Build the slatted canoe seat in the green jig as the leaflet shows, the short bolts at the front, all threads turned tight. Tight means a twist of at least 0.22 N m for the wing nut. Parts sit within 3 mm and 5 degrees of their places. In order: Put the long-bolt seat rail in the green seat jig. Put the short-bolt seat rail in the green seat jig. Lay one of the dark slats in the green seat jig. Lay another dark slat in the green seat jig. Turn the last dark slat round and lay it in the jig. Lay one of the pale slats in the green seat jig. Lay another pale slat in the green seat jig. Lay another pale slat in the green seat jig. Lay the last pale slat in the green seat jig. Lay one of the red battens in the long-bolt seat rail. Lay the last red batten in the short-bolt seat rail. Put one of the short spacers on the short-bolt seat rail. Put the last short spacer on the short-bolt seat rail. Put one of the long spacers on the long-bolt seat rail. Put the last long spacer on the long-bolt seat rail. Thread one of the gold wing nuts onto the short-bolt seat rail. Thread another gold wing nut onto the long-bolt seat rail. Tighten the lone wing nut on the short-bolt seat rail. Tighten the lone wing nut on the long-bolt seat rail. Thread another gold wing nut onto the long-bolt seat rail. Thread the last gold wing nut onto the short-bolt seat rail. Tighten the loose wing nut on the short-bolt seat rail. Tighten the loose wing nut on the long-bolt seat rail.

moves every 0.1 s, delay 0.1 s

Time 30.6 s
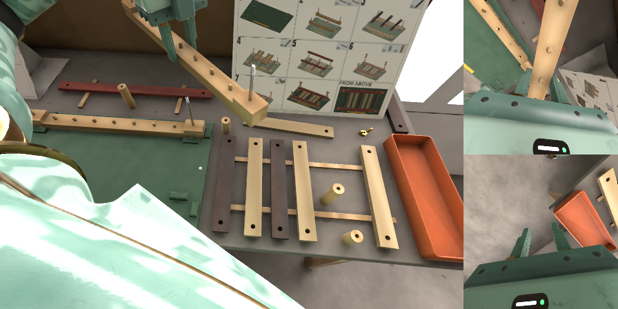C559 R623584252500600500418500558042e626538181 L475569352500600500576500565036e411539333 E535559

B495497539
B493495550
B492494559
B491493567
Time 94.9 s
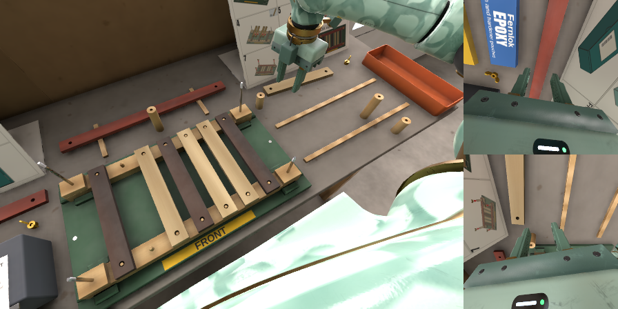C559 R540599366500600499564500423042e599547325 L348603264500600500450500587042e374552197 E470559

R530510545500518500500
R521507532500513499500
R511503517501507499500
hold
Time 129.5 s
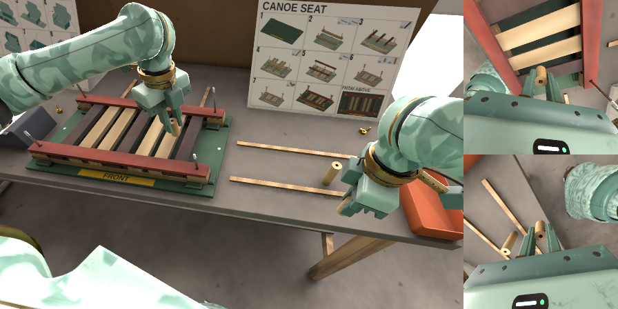C552 R559601296500600500457500410020e614558251 L462594345500600500563499577020e400553316 E525552

L480498497
hold
L499499499
hold
hold
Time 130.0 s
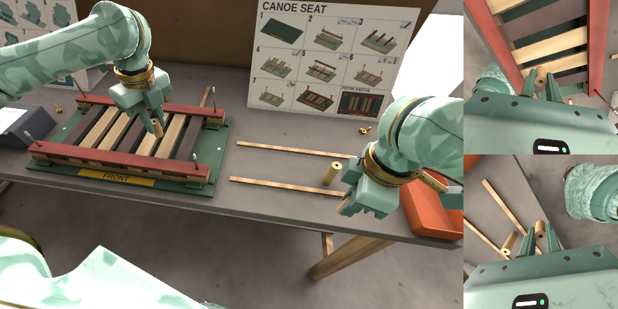C552 R559601296500600500457500410020e614558251 L454593344500600500563500577020e392550310 E525552

B503505506
B508514516
B513524528
B516532538
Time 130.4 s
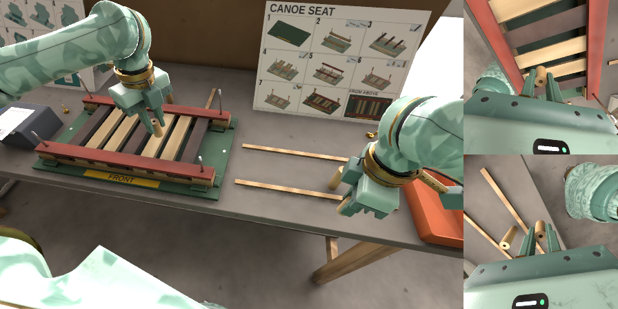C552 R559601297500600500457500410020e614558249 L454593344500600500563500577020e393550310 E525552

B519537544
B521540547
B521541548
B519538545
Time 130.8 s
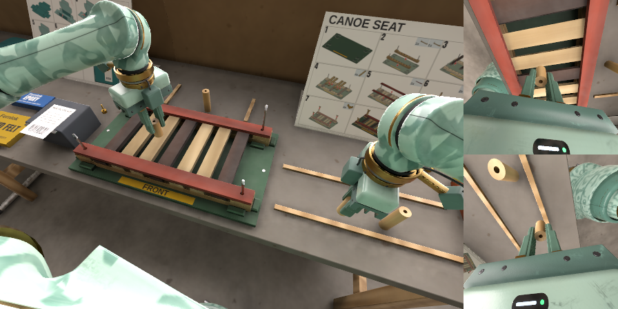C552 R559601296500600500457500410020e616558247 L454593344500600500563500577020e395550310 E525552

B516532538
B513525529
B509515518
hold
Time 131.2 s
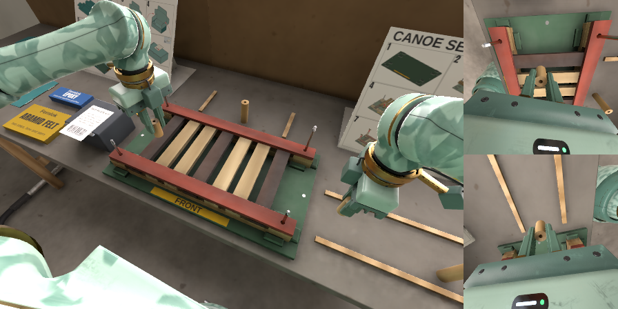C552 R559601296500600500457500410020e615558249 L454593344500600500563500577020e394550310 E525552

hold
hold
hold
hold
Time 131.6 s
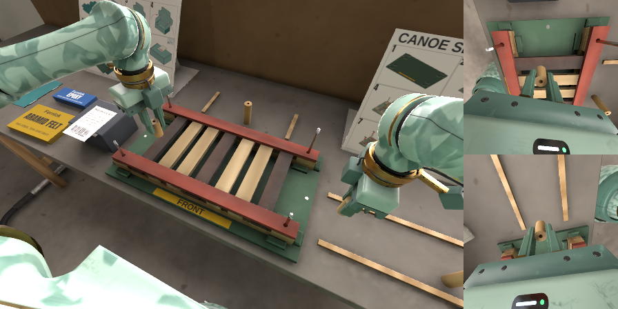C552 R559601296500600500457500410020e613558251 L454593344500600500563500577020e392550310 E525552

hold
hold
R496486498 L493487495
R488473496 L482474489
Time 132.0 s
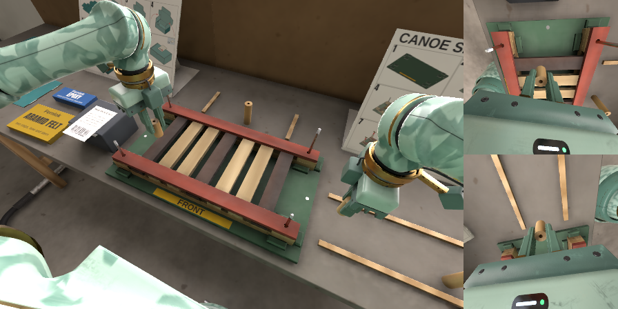C552 R559601296500600500457500410020e614558251 L454593344500600500563500577020e392550310 E525552

R472466492 L466469479
R456467487 L455474471
R446470485e472470533 L459485473
R446477485e467475531 L470496481499499500500
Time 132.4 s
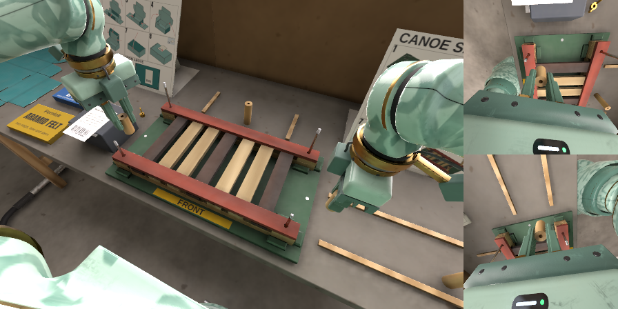C552 R545587293501600501457501410020e610546259 L440582335500600501563499577020e381540299 E525552

R457488488e472485523 L485503490
R471497492 L495505496
R486504496 L499504499
R496506499
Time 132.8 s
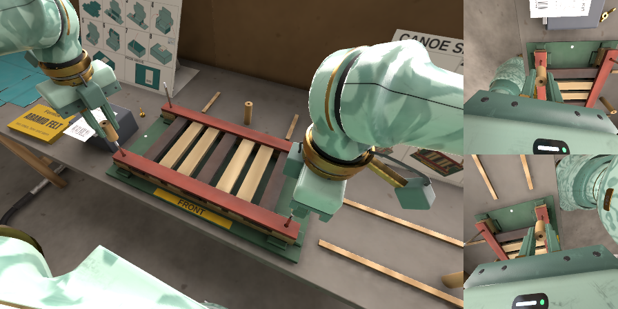C552 R529583288501600500457500410020e598539269 L434583331500600500563500578020e376533290 E525552

hold
R500501499
hold
hold
hold
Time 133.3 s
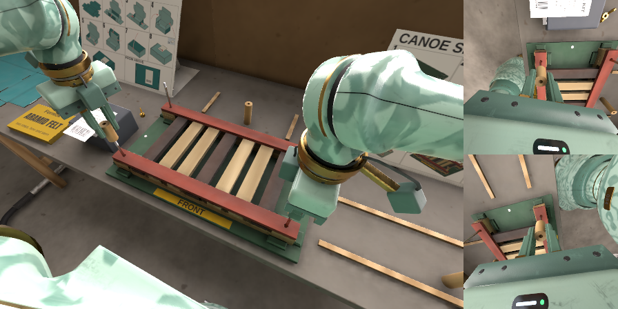C552 R529585288500600500457500410020e598540269 L434583332500600500563500578020e376533290 E525552

R500500500 L500500499
R499501499 L500501498
R498502499 L500502498
R499503499 L500503499
R500504500 L500504500
R500505500 L500505500
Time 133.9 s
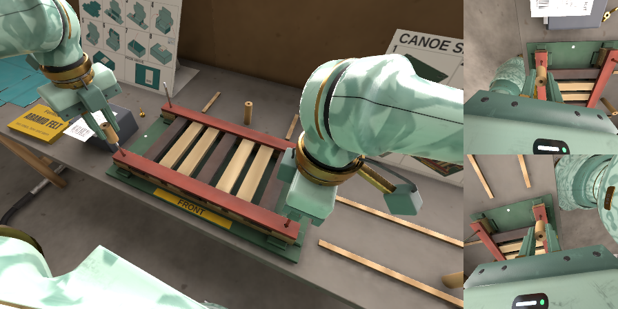C552 R528585288500600500457500410020e597541270 L434584331500600500563500578020e376533290 E525552

R500506499 L500505499
R499506499 L500504499
R500505500 L500503499
R500504500 L500502500
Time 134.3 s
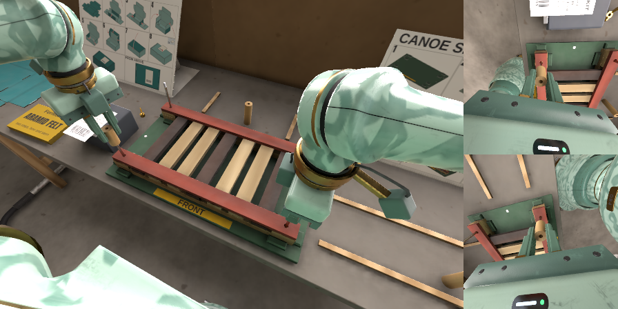C552 R528588288500600500457500410020e597543270 L434586331500600500563500578020e376533289 E525552

R500503499 L500503500
R500504499 L500504500
R500505500 L500505499
R500506500 L500505499
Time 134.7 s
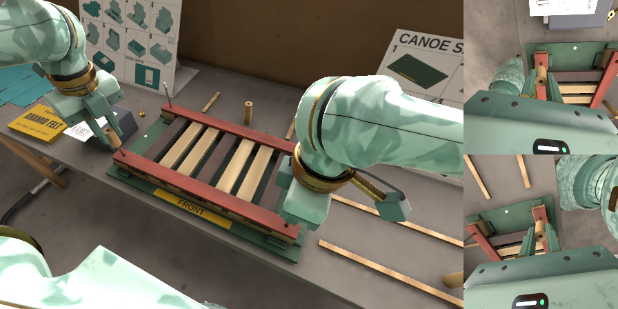C552 R528590288500600500457500410020e597544269 L434588331500600500563500578020e376533290 E525552

L500504500
hold
L500500500500500499500
hold
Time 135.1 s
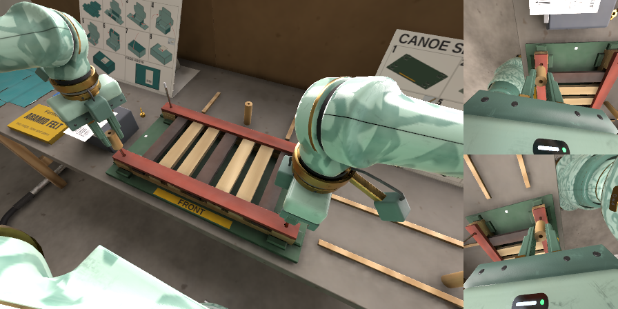C552 R528590288500600501457501410020e597544270 L434590331500600500563500578020e376533290 E525552

hold
hold
R500501499499500501500
R500493499
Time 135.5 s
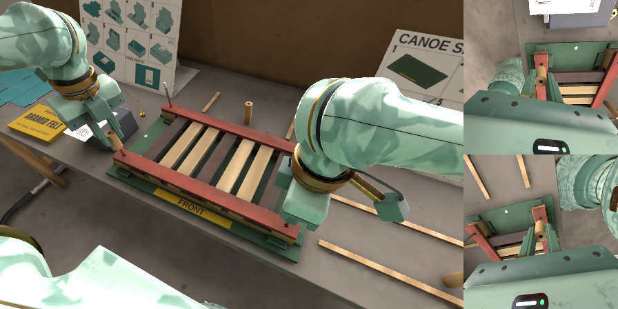C552 R528591288500600500457500410020e597545269 L434590331501600500563499578020e375533289 E525552

hold
hold
hold
hold
R500500500
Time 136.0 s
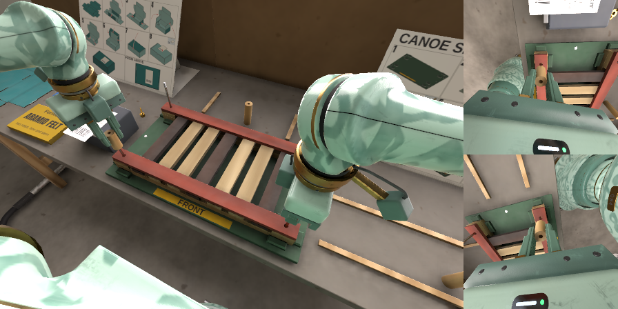C552 R528589288499600500457499410020e597544269 L434590331501600500563499578020e375533289 E525552

R500502500
R500504500
R500504500
R500504500
hold
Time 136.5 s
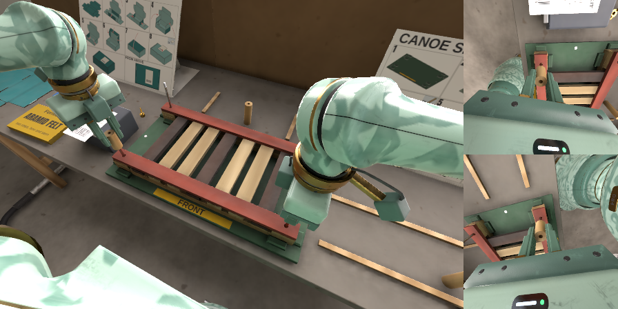C552 R528590288499600500457499410020e597545269 L434590331501600500563499578020e375533289 E525552

hold
hold
R500507499 L500507500
R500515499 L500515500
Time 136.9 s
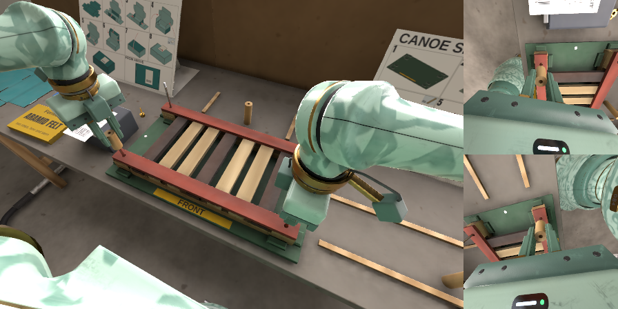C552 R528591288499600500457499410020e597545269 L434590331501600500563499578020e375533289 E525552

R500519500 L500519499
R500518500e499519497 L500518499
R500513499 L500512499
R500507499 L500507500
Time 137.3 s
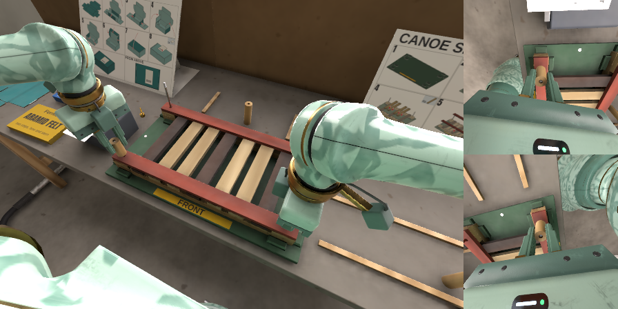C552 R528598288499600499457499410020e597551268 L434597331501600500563499578020e375534289 E525552

R500502500
hold
hold
R500502500500500500515 L500500500500500500515
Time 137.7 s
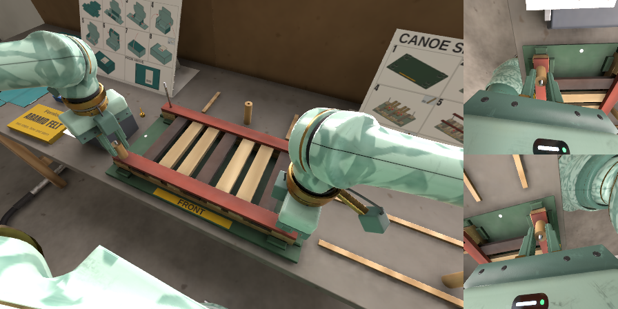C552 R528599288499600500457500410020e597553268 L434598331501600500563499578020e376534290 E525552

R500501500
L500499500
R500496499 L500496500
R500485499 L500485500
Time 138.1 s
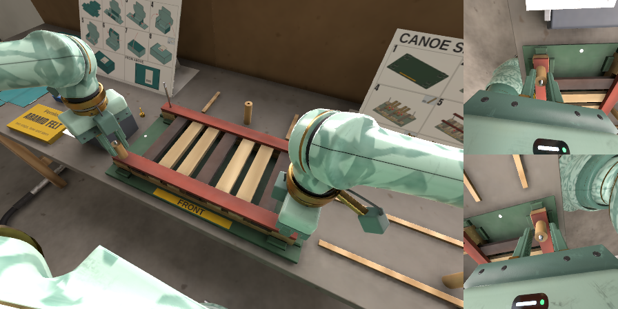C552 R528600288499600500457499410035e597553268 L434598331501600500563499578031e376534289 E525552

R503472499 L501470500
R514459496 L506453503
R528454492e525463486 L513443507
R544464487e536475472 L529450516
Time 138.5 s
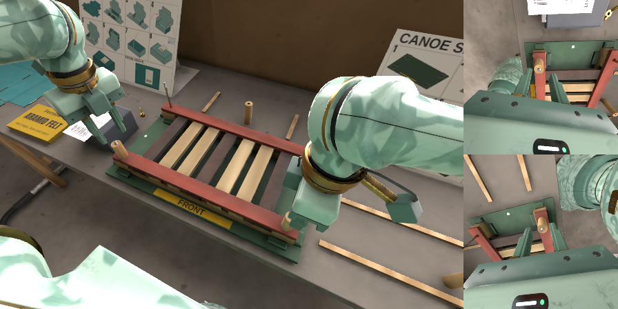C552 R532587287499600500457500410035e600544268 L436583332501600500563499578035e376533290 E525552

R555480484e543489460 L544465524
R562495482e545501450 L554486530500500501500e550517557
R564504481499501499500e542509444 L558503532e552507549
R563510480e536514440 L558513531501500501500
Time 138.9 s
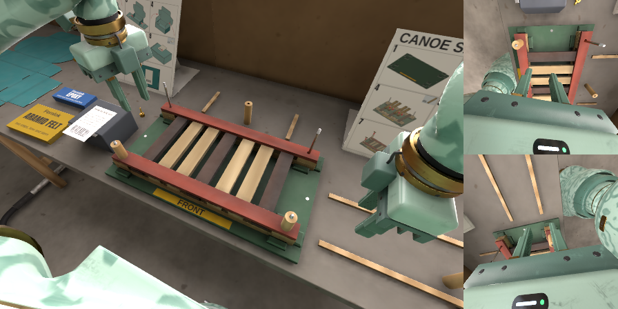C552 R555579281498600500457500410035e617538252 L453572342501600500562500578035e390542309 E525552

R562514481e530516437 L558519531
R562517481e523516436 L558522531
R561519481e516515437 L558523531
R560521482 L557522530
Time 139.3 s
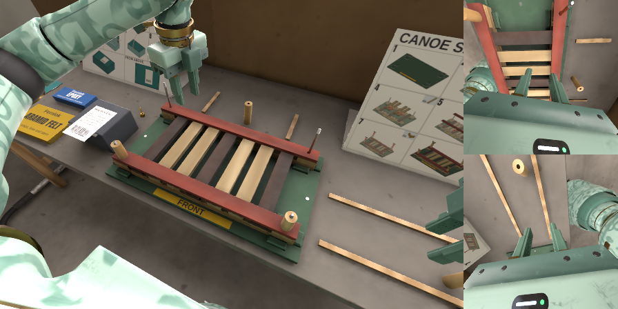C552 R580585273499600500456499410035e630544226 L477580356500600499563500578035e413547325 E525552

R557521483 L557522530501500500500
R545517485 L556522530
R531512490 L554521529
R516506495 L543518523501500500500
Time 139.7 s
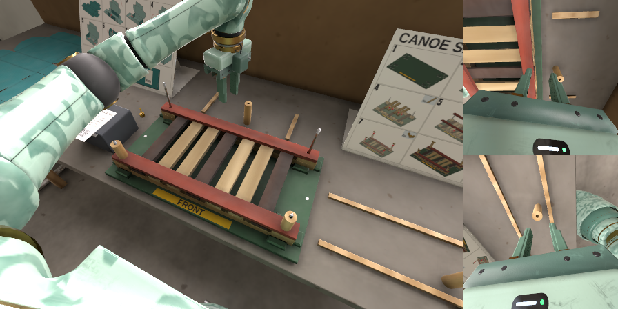C552 R601593267499600499456499410035e633547204 L501588369500600499563501578035e440553331 E525552

R505502498 L530513515
L516507508
hold
hold
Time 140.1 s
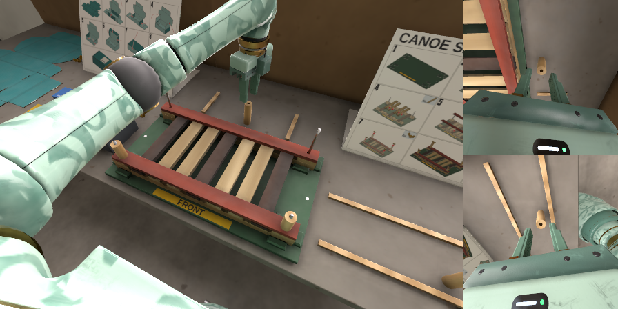C552 R604594266499600499456499410035e633547200 L511593375499600499563501578035e458554329 E525552

hold
hold
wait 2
R499500500
hold
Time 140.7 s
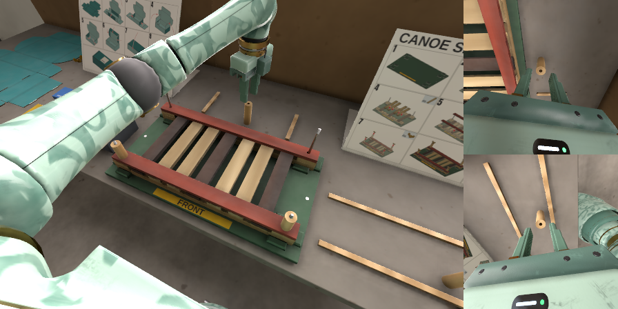C552 R604594266499600499456499410035e633547200 L512593375500600500563500578035e458554329 E525552

hold
hold
L501511500
L501523499
L501528499
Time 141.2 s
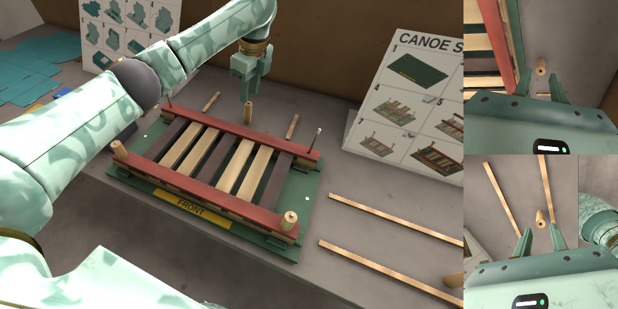C552 R604594266499600499456499410035e633547201 L512595375500600500562500578035e459555329 E525552

L501523499
L500514499
hold
hold
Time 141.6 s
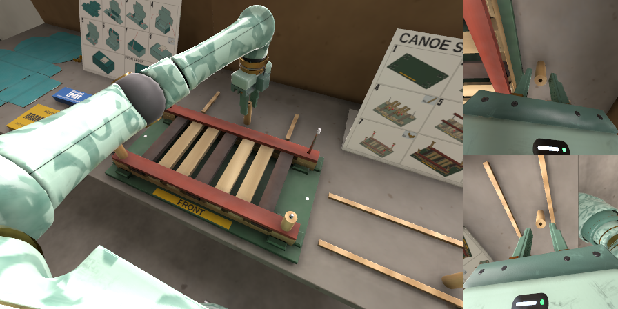C552 R604594266499600499456499410035e633547201 L512604375499600500563500578035e459560327 E525552

hold
L500499500500500500465
hold
hold
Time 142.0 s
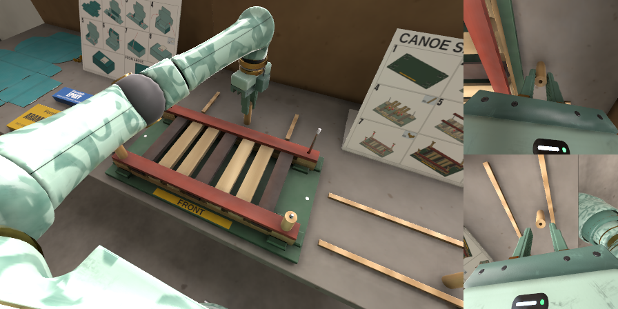C552 R604594266499600499456499410035e633547201 L512605375499600500563500578020e459560327 E525552

hold
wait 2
R500511499 L495484500
R501523498 L488467500
R501527498 L473454501
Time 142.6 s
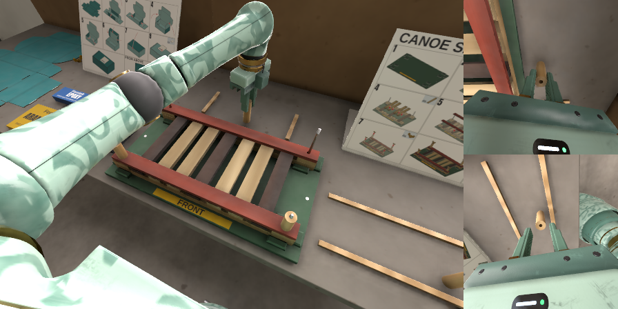C552 R604597266499600499456499410035e632548200 L511600375500600500563500578020e458559328 E525552

R500523499 L458451502
R499514500 L448451503
R499504500501500499465 L443455502e449467504
L439459502e446464499
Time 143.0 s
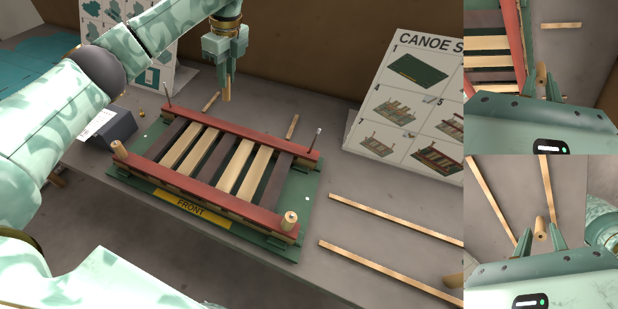C552 R604606266499600499456499410031e632551199 L493581376500600501563499578020e444550331 E525552

R500499499500500500500 L436464502499499500500e447468493
L433472502e450473489
L434480502e453482485
L449494502
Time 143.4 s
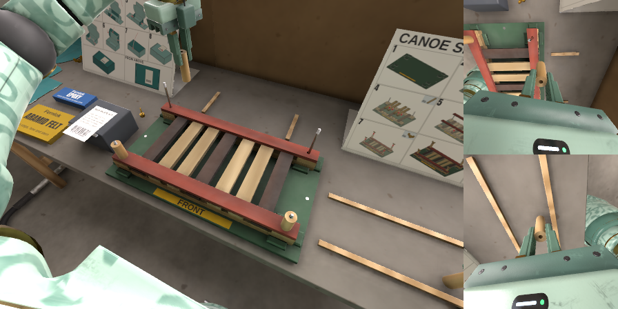C552 R604606266500600500456499410020e632551199 L467567377500600500562500578020e422537329 E525552

L468506501
L485508500
hold
hold
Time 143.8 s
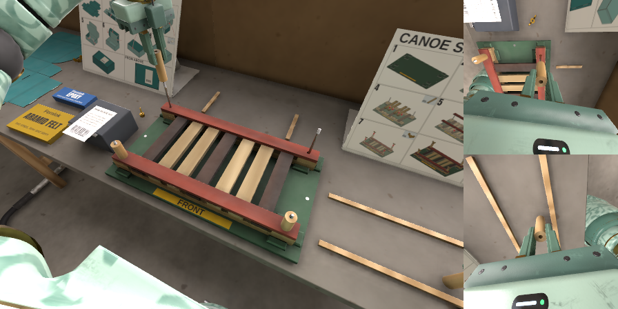C552 R604606266500600499456499410020e632551199 L455568377500600500562500578020e411537325 E525552

hold
L498501500
L495502499501500500500
L494503498
L496504498
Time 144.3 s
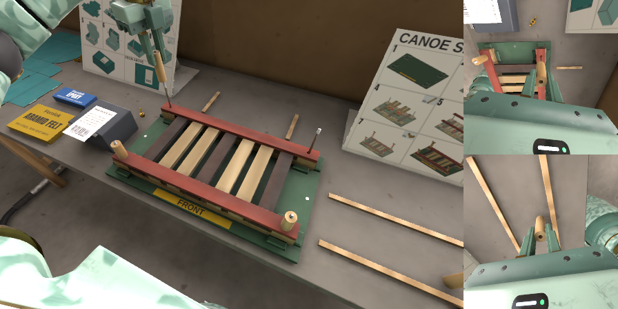C552 R604606266500600499456499410020e632551199 L454569377500600500562500578020e410537324 E525552

L499505499
L500506500
L500507500
hold
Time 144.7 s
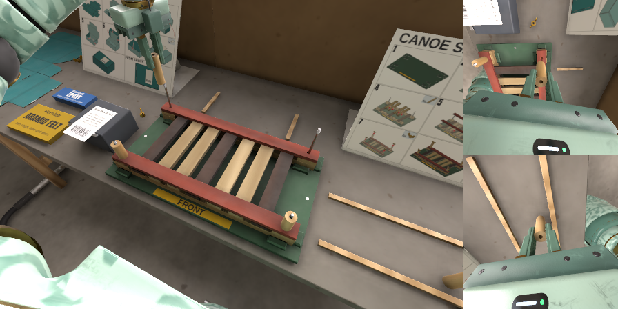C552 R604606266500600500456499410020e632551199 L453570377500600501562499578020e409538324 E525552

L500507500
hold
L500506500
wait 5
L501505500
L502503499
L502502499
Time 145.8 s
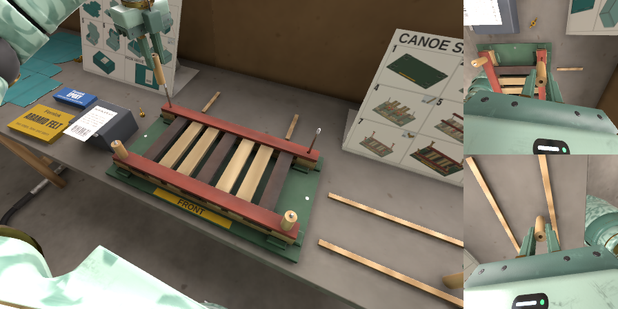C552 R604606266500600500456500410020e632552200 L453570377500600501562499578020e409539324 E525552

hold
L502502500
L501502501
L500502502
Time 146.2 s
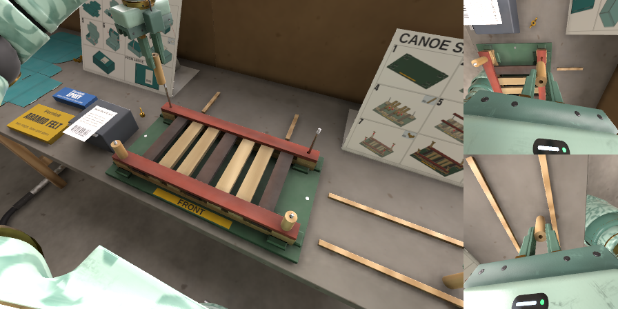C552 R604606266500600500456499410020e632551199 L453570377499600501562500578020e410538324 E525552

L499501502
L498502501
L497502500
L497502499
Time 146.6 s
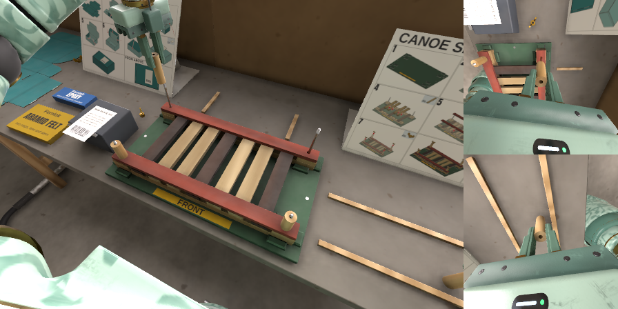C552 R604606266500600500456499410020e632551199 L453570377500600501562499578020e410538324 E525552

hold
L499502498
hold
L500502497
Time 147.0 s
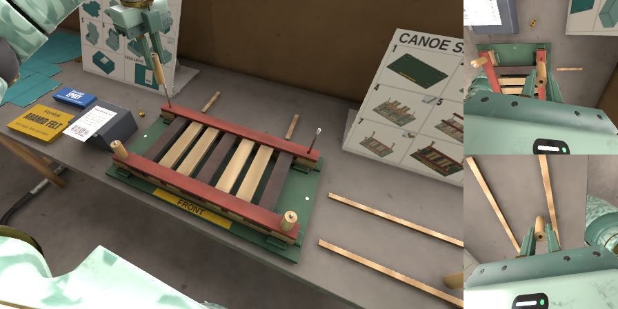C552 R604606266500600500456499410020e632551199 L453570377500600501562499578020e409539324 E525552

L501503497
L502502498
hold
L502502500
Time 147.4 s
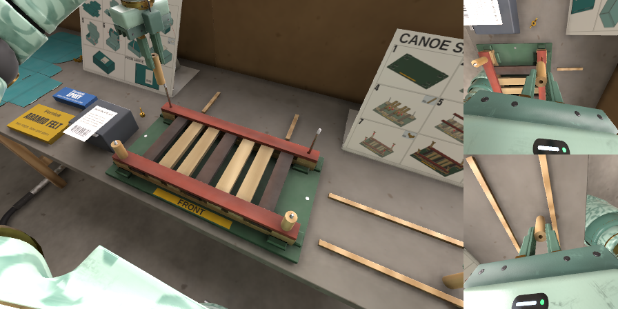C552 R604606266500600500456499410020e632551199 L453570376499600502562499578020e409538324 E525552

L500502500
L500502501
hold
hold
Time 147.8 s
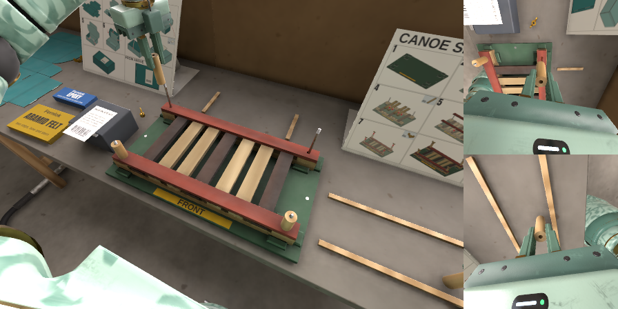C552 R604606266500600500456499410020e632552199 L453570377500600501562500578020e409538324 E525552

hold
L500502500
L502502499
L502501499501500499500
L503502500
L501502501
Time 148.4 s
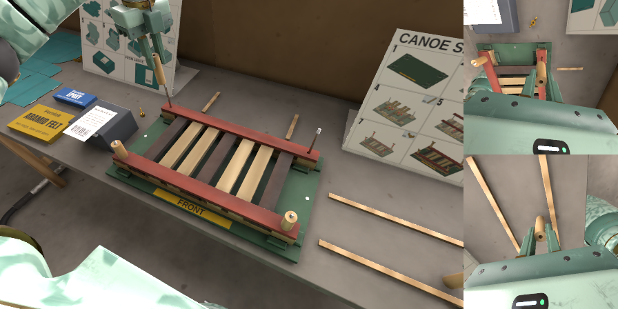C552 R604606266500600500456499410020e632551199 L454570376500600502562499578020e409538324 E525552

L501501502
L500502503
L499502502
L497502501
